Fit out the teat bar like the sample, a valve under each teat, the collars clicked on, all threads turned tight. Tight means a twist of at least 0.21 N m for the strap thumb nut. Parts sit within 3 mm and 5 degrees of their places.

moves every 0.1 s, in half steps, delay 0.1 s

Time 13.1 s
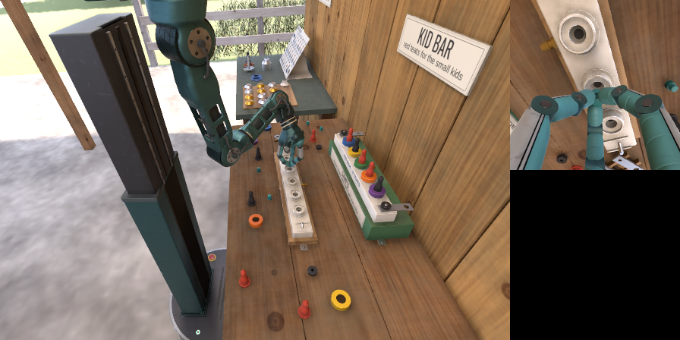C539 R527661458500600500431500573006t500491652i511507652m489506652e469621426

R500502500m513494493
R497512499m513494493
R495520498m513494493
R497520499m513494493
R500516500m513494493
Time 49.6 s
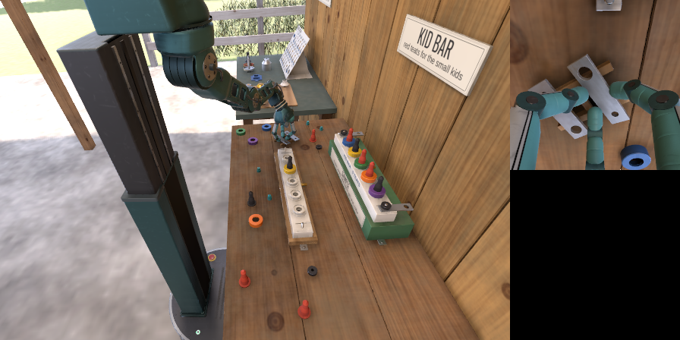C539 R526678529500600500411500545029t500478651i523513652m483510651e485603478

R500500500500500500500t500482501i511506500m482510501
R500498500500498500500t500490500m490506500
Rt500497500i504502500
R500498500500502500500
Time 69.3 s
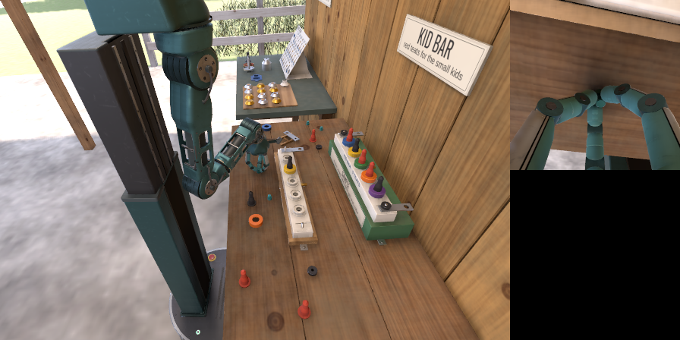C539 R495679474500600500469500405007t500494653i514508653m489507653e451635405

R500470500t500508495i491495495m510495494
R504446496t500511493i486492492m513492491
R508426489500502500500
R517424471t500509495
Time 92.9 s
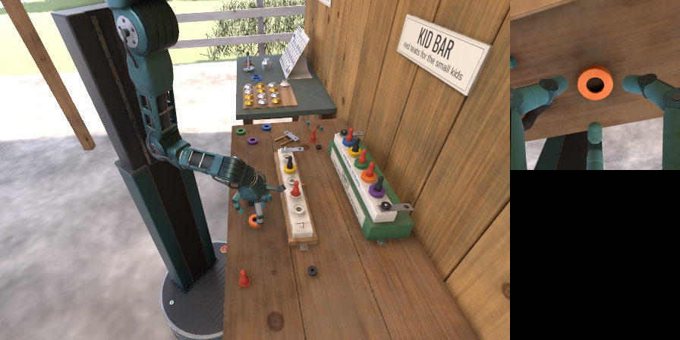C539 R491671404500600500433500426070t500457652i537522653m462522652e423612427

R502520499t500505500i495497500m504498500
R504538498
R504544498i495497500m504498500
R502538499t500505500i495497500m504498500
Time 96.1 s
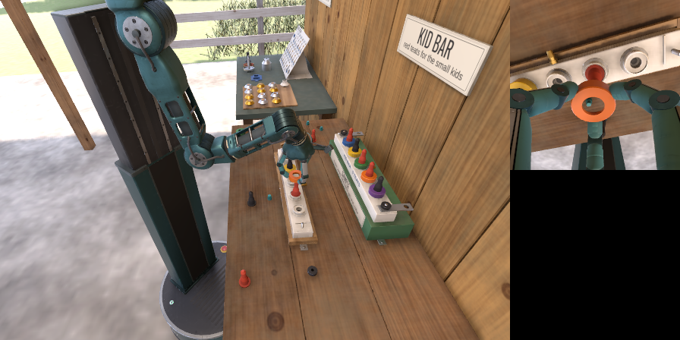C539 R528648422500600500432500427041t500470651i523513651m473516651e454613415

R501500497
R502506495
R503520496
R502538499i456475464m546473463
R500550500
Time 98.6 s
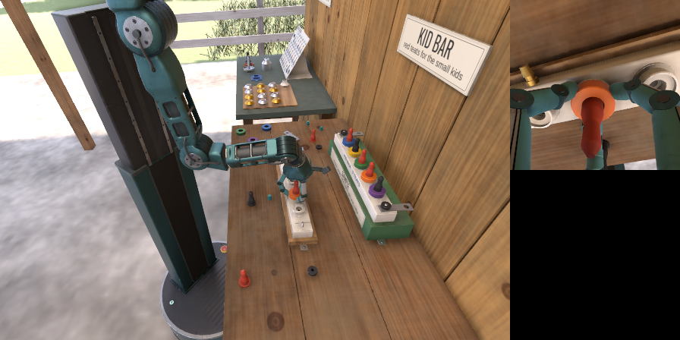C539 R528668422499600500432500427041t500470651i523513651m473516651e451614415

hold
hold
R500500500t500531484i464479474m537478476
R500502500t500511496i486492494m514492495
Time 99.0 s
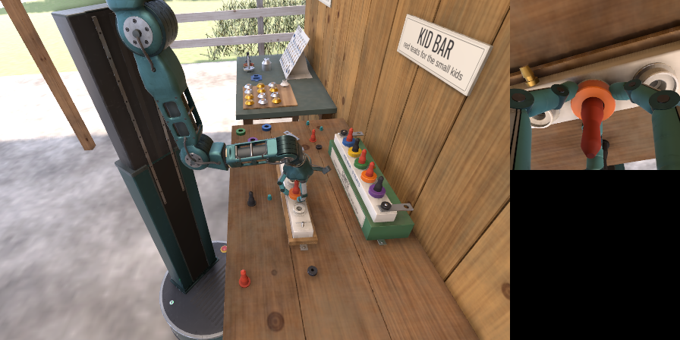C539 R528668422499600500432500427041t500470651i523513651m473516651e451614415

R500502500t500499500i500500501m500500501
R500500500499498498500t500499500i501500500m499500500
Rt500499500i501500500m499500500
R500500500502502499500t500499499i501501499m499500499
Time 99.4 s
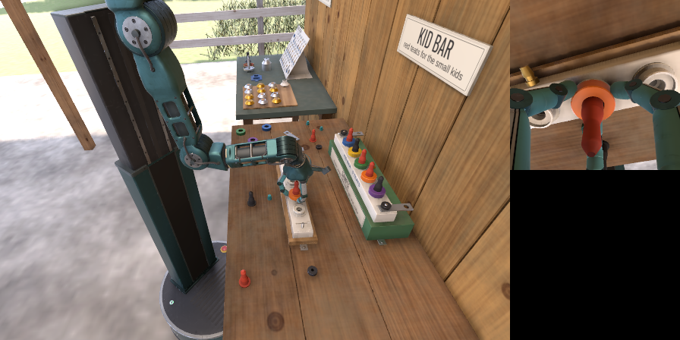C539 R528668422500600500432500426047t500468651i525514652m471517652e451614415

R498490501502502495500t500495500i505503500m496502500
R497476499501500488500t500493500i509505500m495503500
R497452499501496484500t500494501i508504501m495503501
R497434499500488482500t500497501m498501501
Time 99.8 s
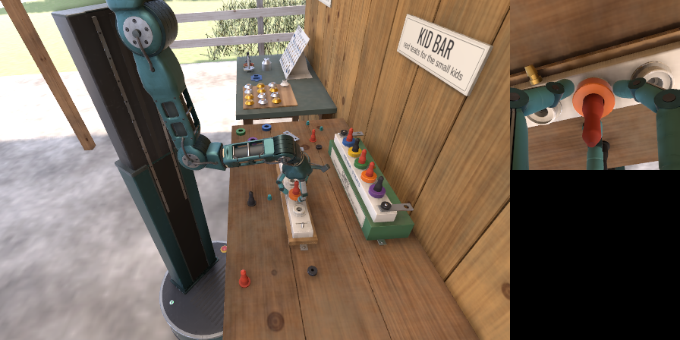C539 R528664421506600501432505427057t500462651i531518652m467519652e447614416

R497426495496470482500
R498428487492452479500
R500444473483434475500
R501464457474420470500
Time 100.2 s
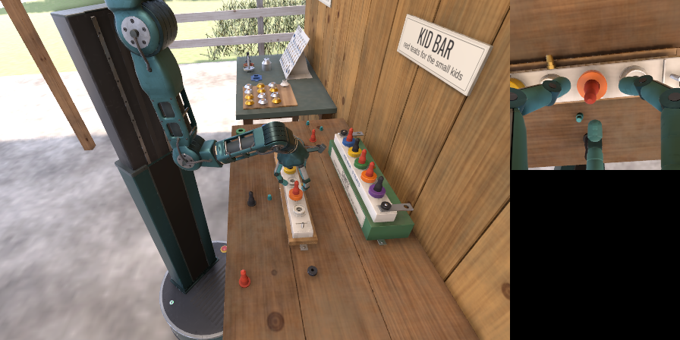C539 R528649419522597500456510411062t500461652i534519652m466520652e446614415

R502482441464416469500
R502494432455418469500
R502500428445422469500
R502502428438426473500
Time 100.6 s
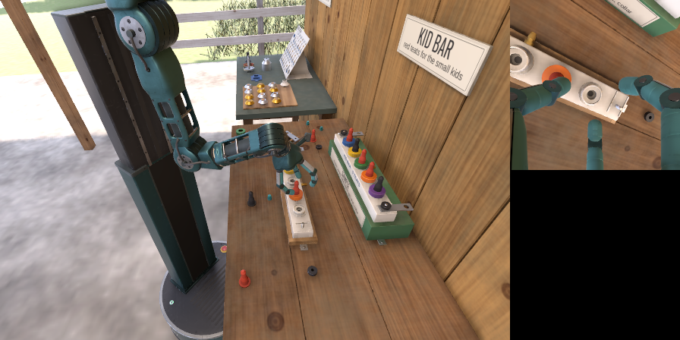C539 R529645406547588494517484403062t500461652i534519652m466520652e447614414

R502502428429430479500
R504502427424434486500
R506502426422436501500
R506504426425438515500
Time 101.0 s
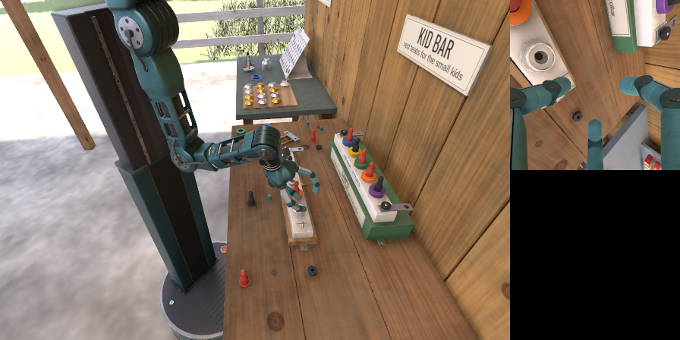C539 R530645389565574481555437444062t500461652i534519652m466520653e445614414

R509512424430438530500
R511522423437438544500
R512536425450434556500
R511548428462432563500
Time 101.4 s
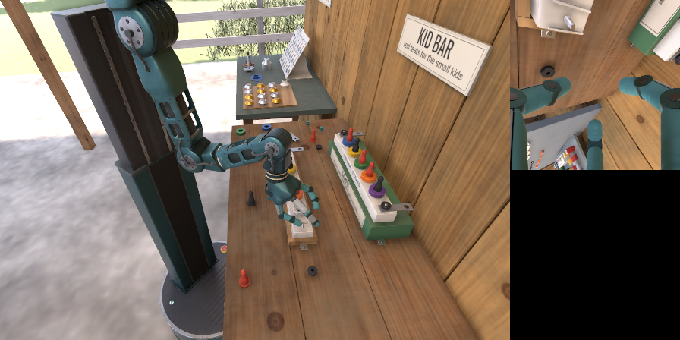C539 R531649373557579475582444510062t500461652i534520652m466520653e456613410

R510556430476428563500
R510560435485426561500
R510562448497436553500
R508558462508448547500
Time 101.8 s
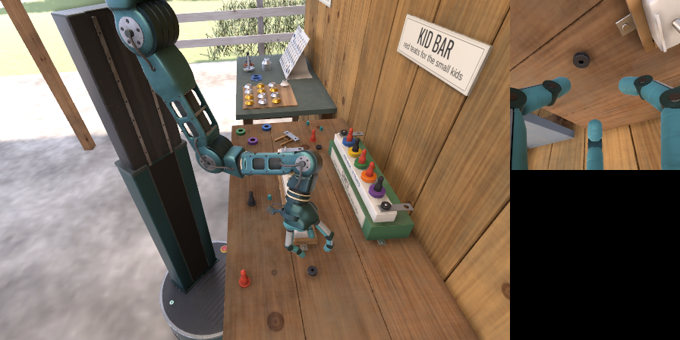C539 R532662358527595485578487561062t500461652i534520652m466520653e472607402

R507542479516466541500
R507524492516484532500
R504510498509494518500
hold
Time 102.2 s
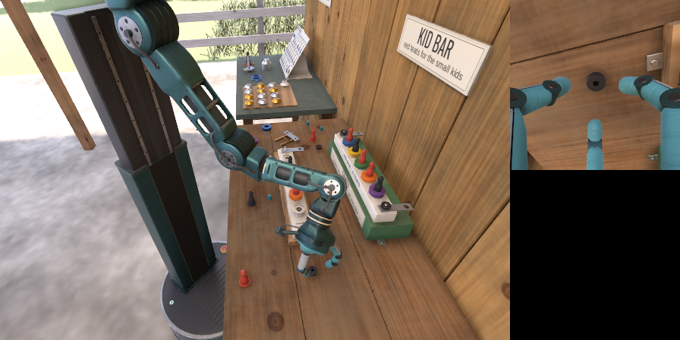C539 R533670355501600499565500576062t500461652i534520652m466520653e485598395

R498500501500500500500
hold
hold
R503522501t500502500i498499500m502499500
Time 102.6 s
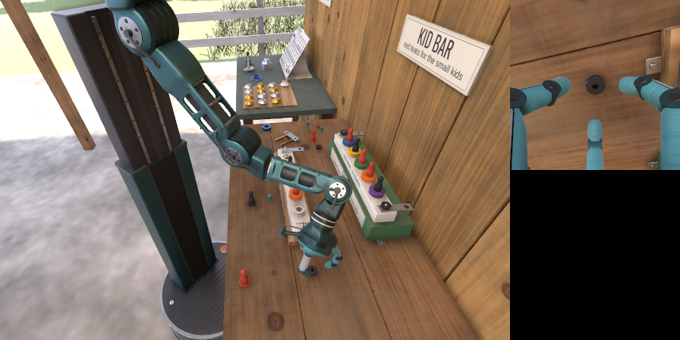C539 R532671355500600500565500576062t500461652i534520652m466520653e486598395

R503542501t500504500i496498500m504497500
R503546501t500504500
R503540501t500504500i496498500m504497500
R500522500t500504500i496498500m504497500
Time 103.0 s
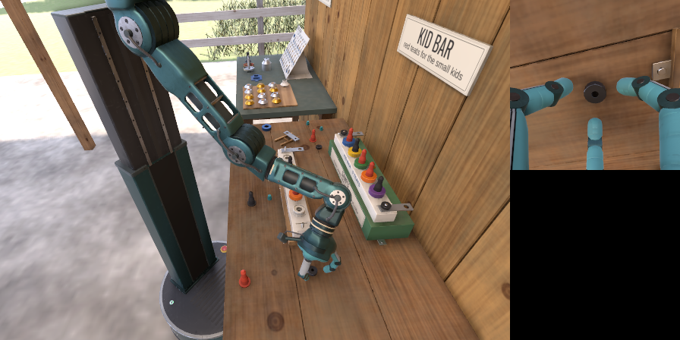C539 R533679355500600500565500576054t500464652i531518652m469518652e490594393

R498506501500498500500t500504500i496498500m504498500
Rt500504500i496498500m504498500
R500500500500500500500t500504500i496498500m504498500
Rt500504500i496498500m504498500
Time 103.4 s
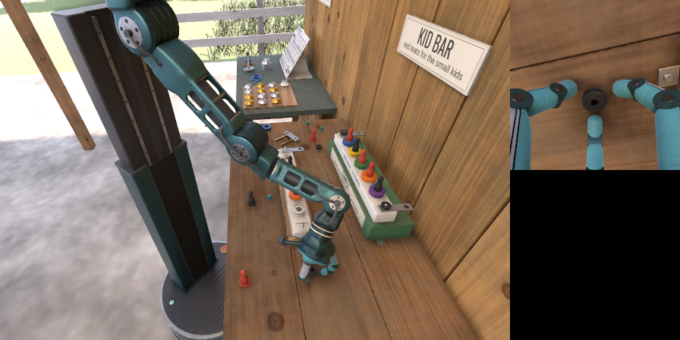C539 R532681355500600500564500577044t500469652i526515652m474515652e491593393

Rt500504500i496498500m504498500
Rt500504500i496498500m504497500
Rt500504500i496498500m504498500
Rt500504500i496498500m504497500
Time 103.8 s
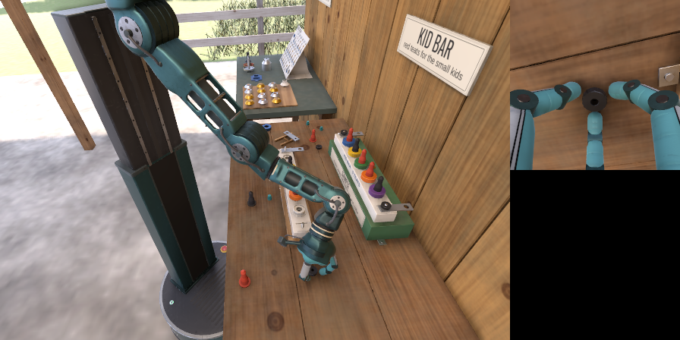C539 R533681355500600500564500576034t500474652i522513652m478513652e491593393

R500500500500498500500t500504500i496498500m504497500
R500500500500500500500t500504500i496498500m504497500
R500496500500502500500t500504500i496498500m504497500
R500482500t500504500i496498500m505497500
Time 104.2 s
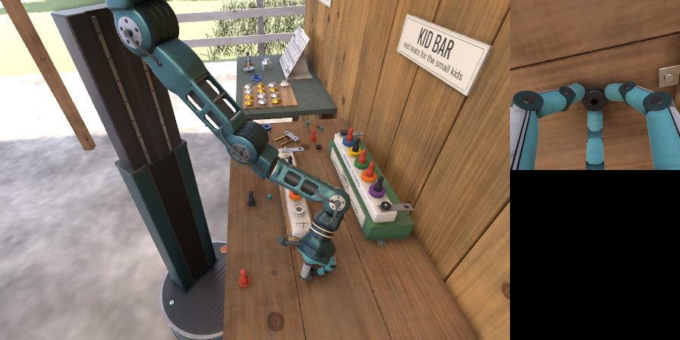C539 R533681355500600500564500576025t500479652i518510652m483510653e490593393

R498466501500498500500t500502499i496498498m504498498
R499442507500490500500t500507496i490494494m510494494
R499422516500482500500t500512494i484491490m515491490
R497414535500472500500t500513494
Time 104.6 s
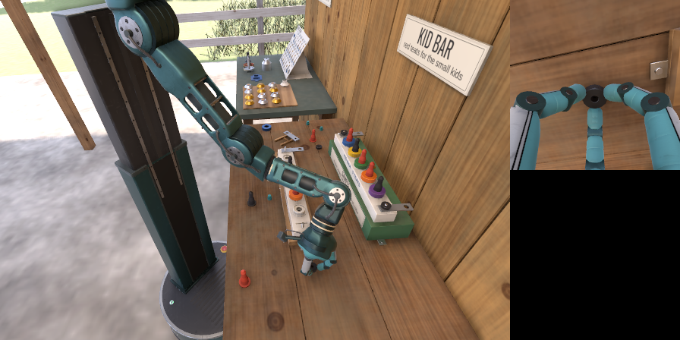C539 R533671356500600500561500579021t500479652i516509652m485509652e483600397

R496412555500462500500i486492493m513492493
R496420573500456500500t500514494m508495496
R497428584501454502500i487491493
R495448594501452502500i486491493
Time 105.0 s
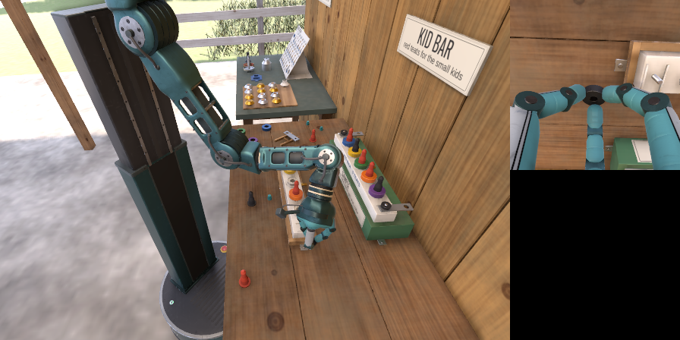C539 R532652369500600499536500593018t500480652i516509651m489507650e475606406

R494466601501448502500t500513494i486490492
R494484606500446500500i486490492
R496494609502446499500i486489491
R496500609503446501500i486489492m508495496
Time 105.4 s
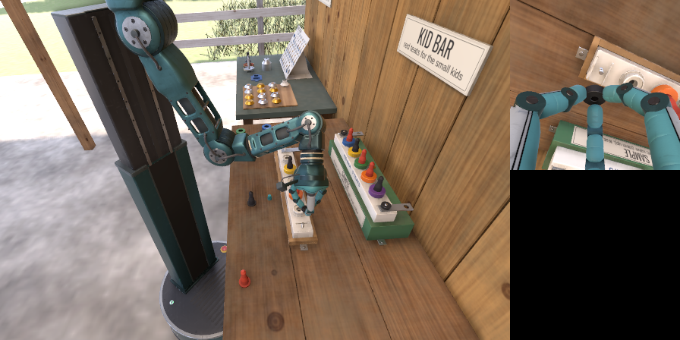C539 R531646391500600499497501600018t500480652i516509652m488507650e467610415

R495500607503444501500i486489492m507495496
R494502610502444499500i486489492m507495496
R493502608500446500500i487488492m507495496
R495500607500446500500i487488492m507495496
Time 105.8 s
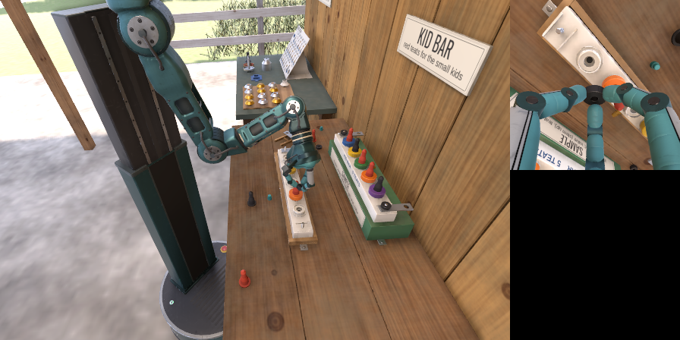C539 R529646416500600499456501590018t500480652i516509652m488507651e460612421

R495500607503446501500i487488492m507495496
R496500609503446501500i487487492m507495496
R496500609502446499500i487487492m507495496
R495500607502446499500t501513494i487487492m507495496
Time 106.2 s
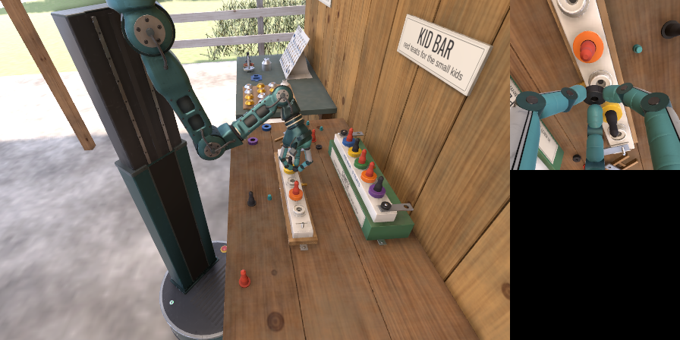C539 R528646440500600499423501564018t500480652i516509652m488507651e459612426

R495500607503444501500i487487491m506495496
R495500607503446501500i487487491m506495496
R496498609502446499500t501513493i487486491m506495496
R494500610502446499500i488486492m506495497
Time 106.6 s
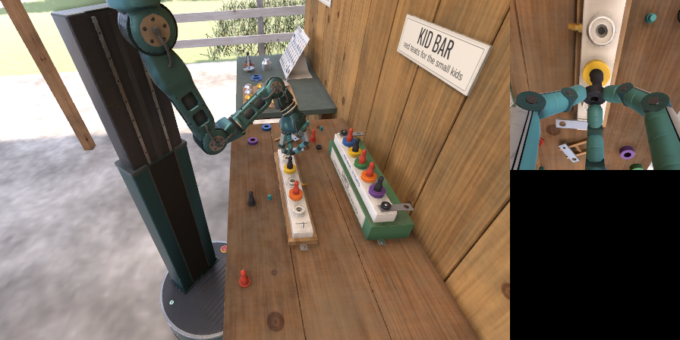C539 R527646464500600499404500527018t500480652i516509651m488507651e460610433

R495500607503446501500t501513494i488486492m505496497
R495508598501446502500i488486492m505496497
R497520584502448499500t501512494i487486491m505496497
R497540557502458499500t501513494i487486491m505496497
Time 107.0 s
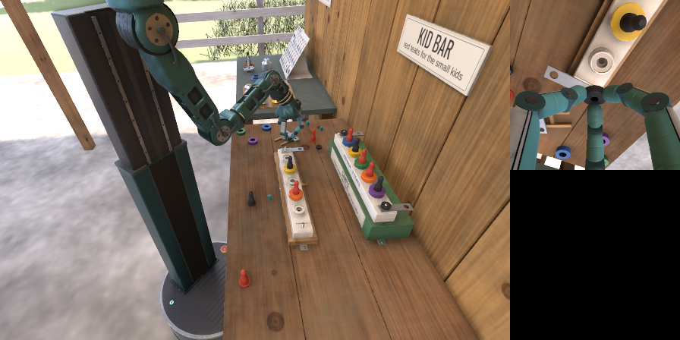C539 R526647487500600499401500485018t500480651i516509651m488507651e463608441

R499556530502472499500t501513494i487486491m505496497
R501554511503484501500t501513494i487485491m504496497
R500540500t501513494i488485491m504496498
R499522498t501512494i489486492m502498498
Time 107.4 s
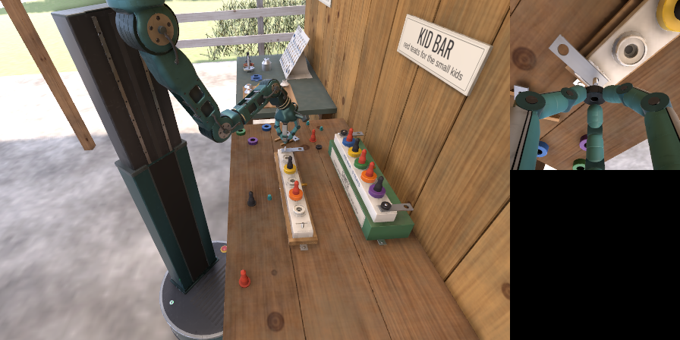C539 R525658493500600500406500466018t500480651i516509651m488507651e463608440

Rt501509496i492489494m499499500
Rt501510496i491489494m499499500
Rt501510495i491489494m499499500
Rt501510495i491489494m499499500
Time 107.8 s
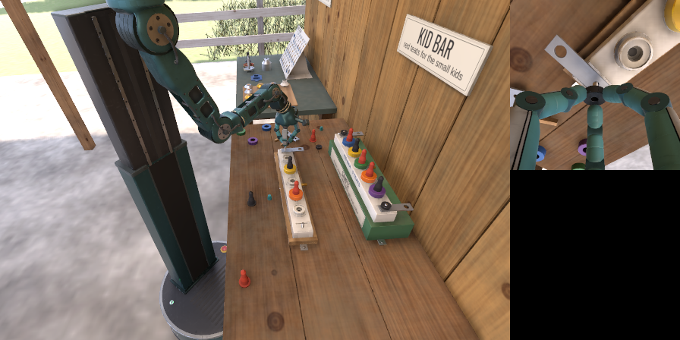C539 R525660493500600500406500467018t500480652i516509651m488507651e462608440

R502494499t501510495i491489494m500499500
R502486499t501510496i491489494m500499500
R498488501t501510496i491489494m500499500
R493494504t501510496i491489494m500499500
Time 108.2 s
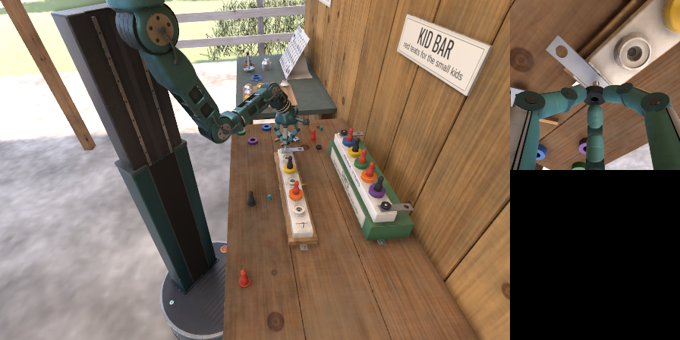C539 R525658493500600500406500467018t500480651i516509651m488507651e463608440

R476498510t501510495i491489494m500499500
R460500518t501510495i491489494m500499500
R442506527t501510495i491489494m500499500
R427516532t501510496i491489494m500499500
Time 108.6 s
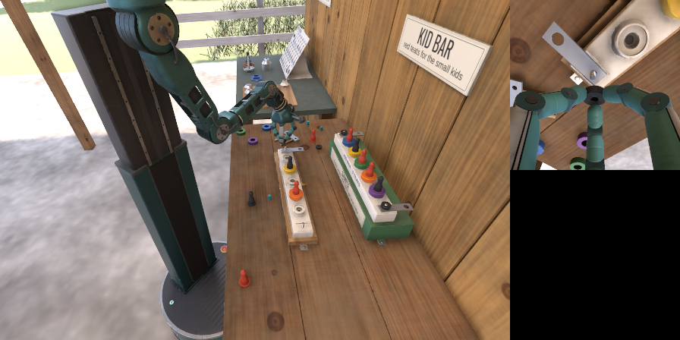C539 R519658496500600500406500467018t500480651i516509651m488507651e459609440

R430534530t501510496i491489494m500499500
R443552524t501510496i491489494m500499500
R464562518t501510495i491489494m500499500
R482564509500498500500t501510495i491489494m500499500
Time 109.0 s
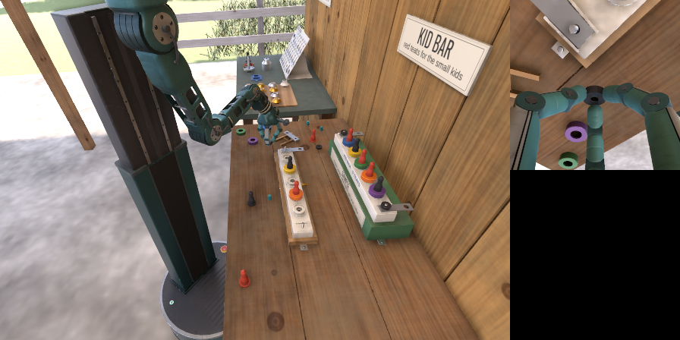C539 R505667502500600500406500467018t500480652i516509651m488507651e453610440

R495552503t501510495i491489494m500499500
R498534501t501510496i491489494m500499500
R500522500t501510496i491489494m500499500
R499520498t501510496i491489494m500499500
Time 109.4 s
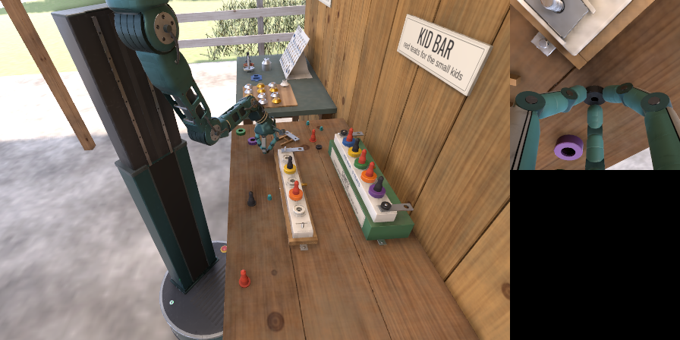C539 R504677503500600500406500466018t500480651i516509651m488507651e453610441

R502518499t501510495i491489494m500499500
R502512499t501510495i491489494m500499500
R500510500t501511495i490488493m500498500
Rt501512494i489487492m501498499
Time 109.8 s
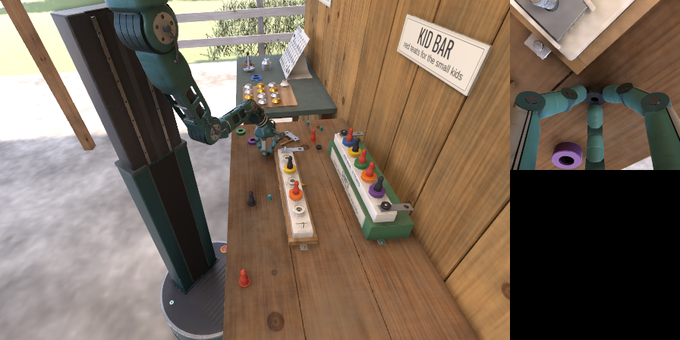C539 R504679503500600500406500466018t500480651i516509651m488507650e454610441

R502510499t501513494i488486492m503497499
Rt501513494i488486492m503496499
Rt501512494i488486492m503496499
Rt501512494i488486492m503497499
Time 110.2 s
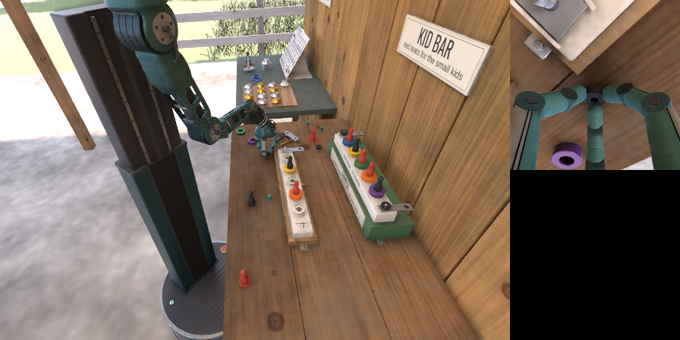C539 R504679503500600500406500466018t500480651i516509651m488507650e454610441

Rt501511495i489490494m502497499
Rt500505499i496495498m501499500
Rt500499500i500500501m499500500
Rt500499500i501500500m499501500
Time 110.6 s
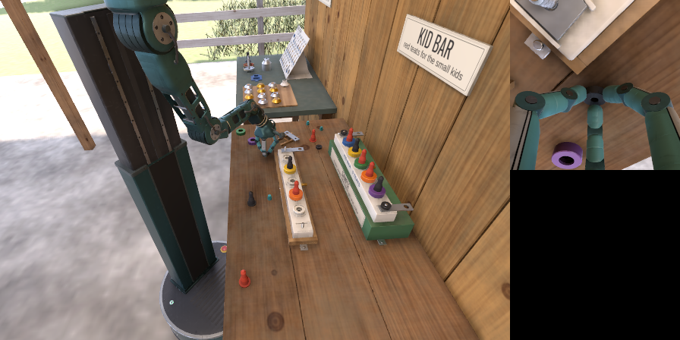C539 R504679503500600500406500466018t500480652i516509651m488507650e454610441

Rt500499500i501501500m498501501
Rt500498500i502501500m497502501
Rt500495500i504502500m495503501
Rt500492500i507504500m489507501
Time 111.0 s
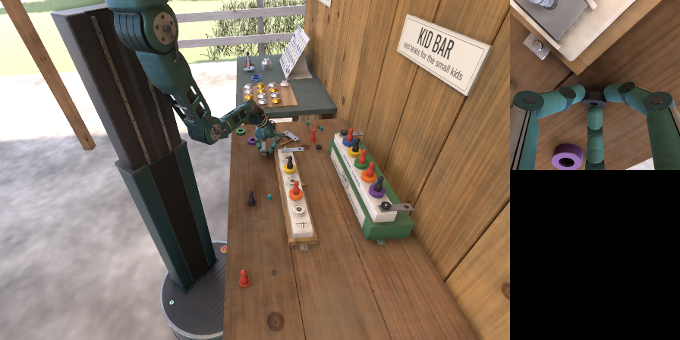C539 R504680503500600500406500466023t500478652i518511651m486508651e454610441

Rt500495501i506503501m487508502
Rm487507502
Rt500499500i502501501m496503501
Rm501500500
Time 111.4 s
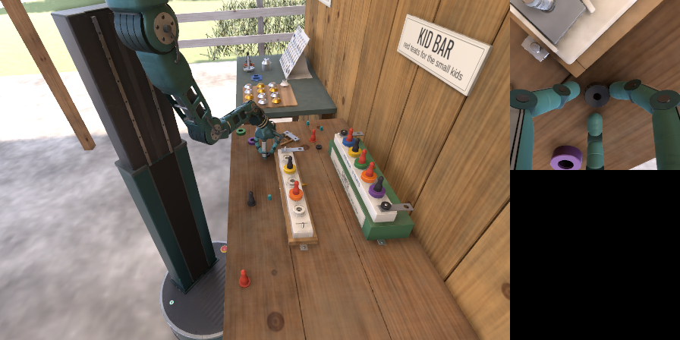C539 R504681502500600500406500466042t500472653i524514652m473516652e454610441

hold
hold
R503500492t500504500i496498500m503498500
R506500486m504498500
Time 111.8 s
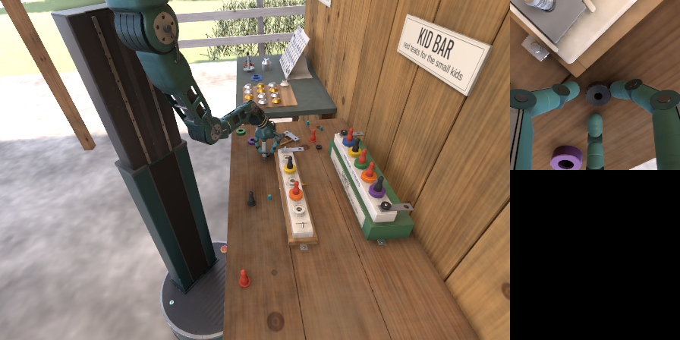C539 R504680502500600500406500466041t500471652i525514652m474515652e454610441

R505500488t500504500i496497500m504498500
R504500494t500504500i496497500m504498500
Rt500504500i496497500m504498500
R500500500t500504500i496497500m504498500
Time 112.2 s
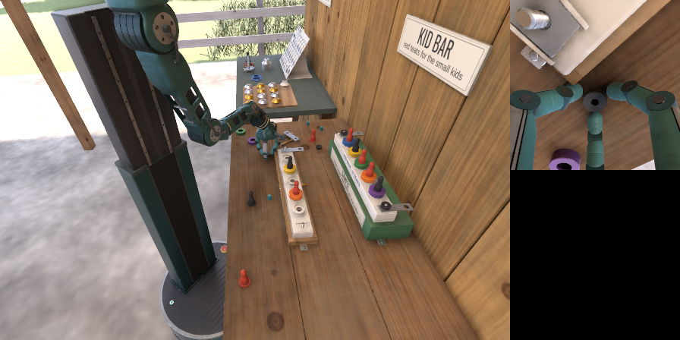C539 R505681500500600500406500466031t500476652i520511653m479512652e454610439

Rt500504500i495497500m504498500
R500500500500498500500t500504500i495497500m504498500
Rt500502500i499500500m501500500
R500500500500502500500t500504498i494496496m506496497
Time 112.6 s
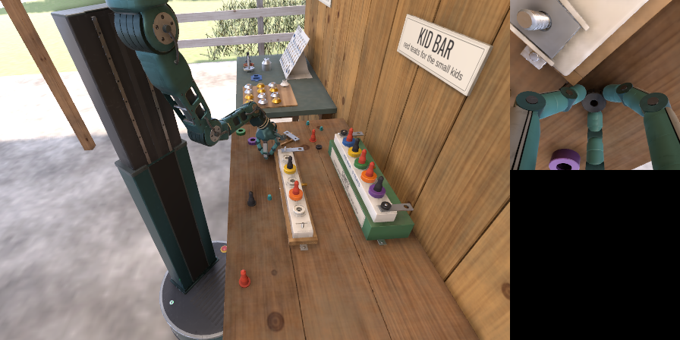C539 R505680500500600500406500465024t500480653i516509653m481511653e454610439

R500500500500502500500t500508496i488493493m513493494
R500500500500498500500t500512494i483490490m517490491
hold
R500498500500502500500
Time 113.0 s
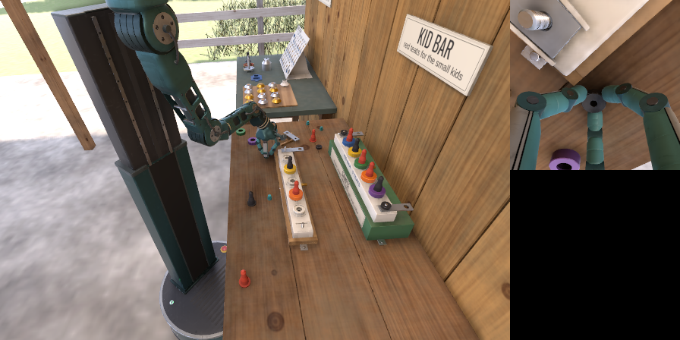C539 R505680500500600500406500465021t500481652i515509652m482510652e454610439

R500484500
R502464499
R507438496
R518416491
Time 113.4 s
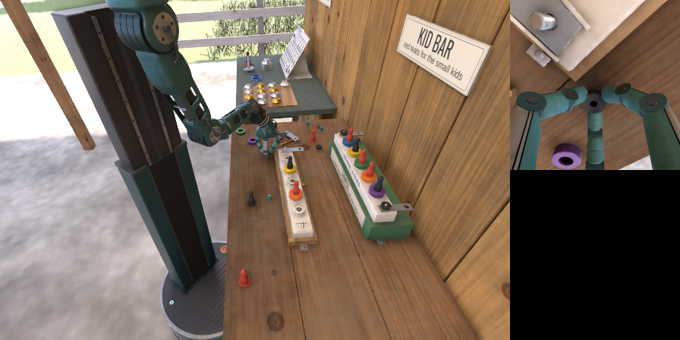C539 R505675500500600500406500466021t500481651i515509652m482510652e453610439

R541416484
R562430476
R573456473i485492492
R572482473t500508496i488494494m514492492
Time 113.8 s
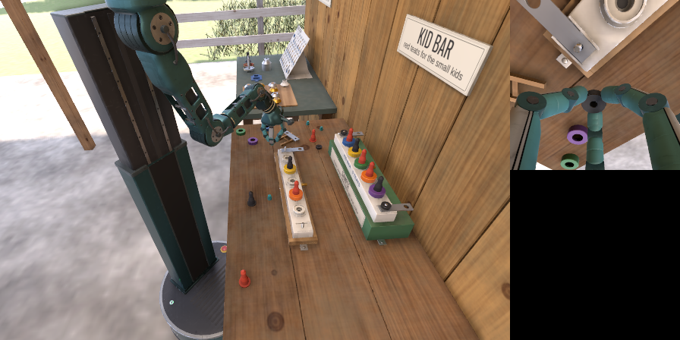C539 R515658496500600500406500466020t500482651i514508651m482510652e459609440

R551496481t500506498i491495496m512493494
R529500490
R511510495
R502514499t500508496i489494494m514491492
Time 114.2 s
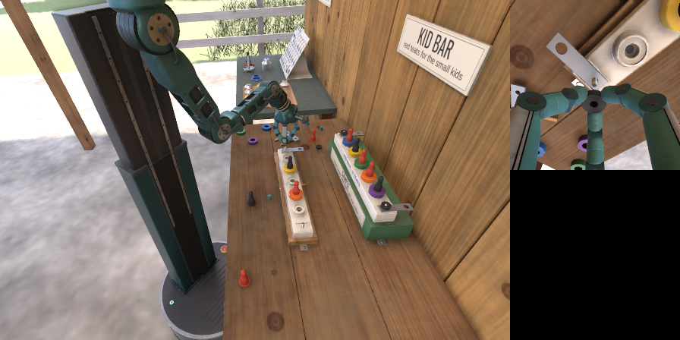C539 R525658493500600500406500466021t500481652i515509652m482510652e463608440

R498512501t500509495i487493493m516490491
Rt500511495i485493492m517490490
Ri486493492
Rt500510496i486493493
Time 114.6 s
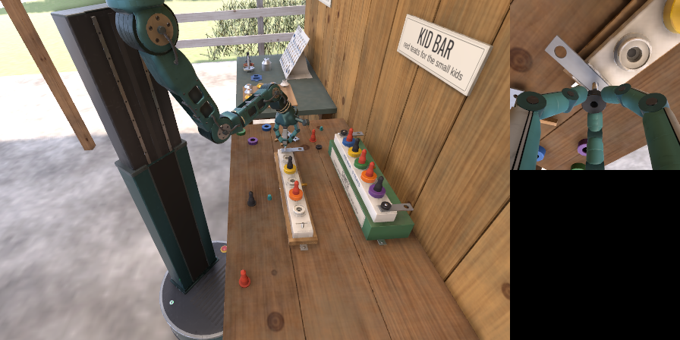C539 R525660493500600500406500466020t500482651i514508652m482510652e462608440

R499500498i486493493m517490491
R499510498
R500520496i486493493
R500522496i486493493
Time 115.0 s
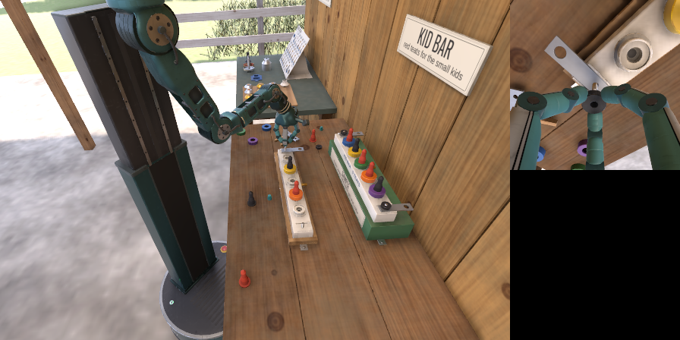C539 R525661493500600500406500466020t500482651i514508652m482510652e462608440

R502520499i486494493
R500520500i486494493
R500516500i486494493
R497510499i486494493
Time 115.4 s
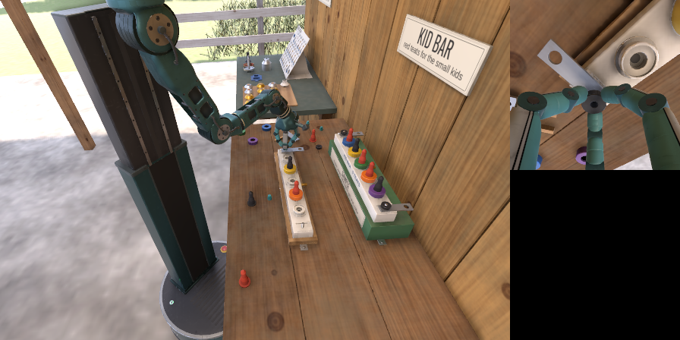C539 R525666492500600500406500466020t500482651i514508652m482510652e462608440

Rt500508496i488495494m514491492
Rt500506497i491497496m512492494
Ri491497496m512492494
R500502500500506500500t499509496i487495494m516490491
R500502500500534500500t499518490i476489485m527484482
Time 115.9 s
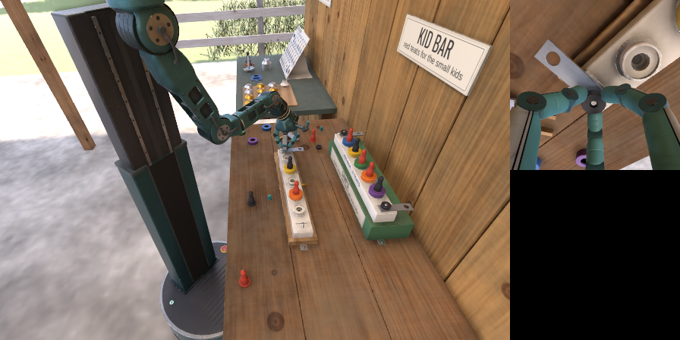C539 R525666492500600500406500467021t500481651i514508652m482511652e462608440

R497502499500568500500t499528483i466482473m537478470
R497502499500592500500i466483473m537478469
R498500501498604501500t499529482i464482470m539476466
R498500501498608501500t499532478i461480465m542475460
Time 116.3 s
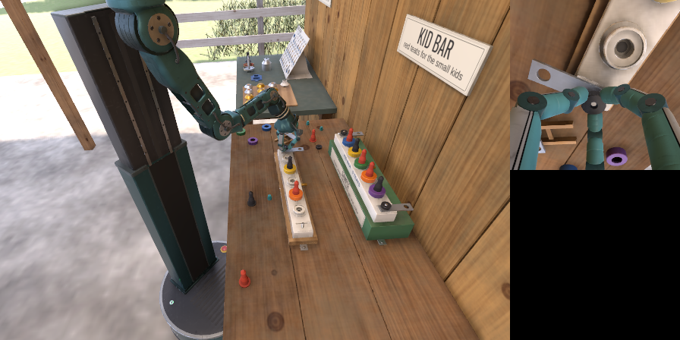C539 R525667492500600501402499521019t500483651i513508651m482510652e465604447

R499500503499610498500t499534475i459478459m545473454
R499500503500612500500t499534475i459478460m545473454
R500500504500610500500t499534475i459479460m545473454
R500500504502610499500t499534476i459479460m545473454
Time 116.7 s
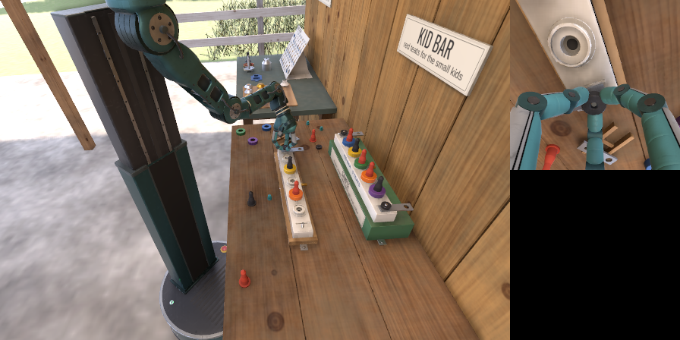C539 R524667492500600501450499587018t500484650i513507651m482510651e475594459

R502498504505610497500t499533476i459479460
R502498504508610498500t499533476i459479460
R501498502510610497500t499533476i459479460m545473454
R503498501511610499500t499533476i459479460m545473454
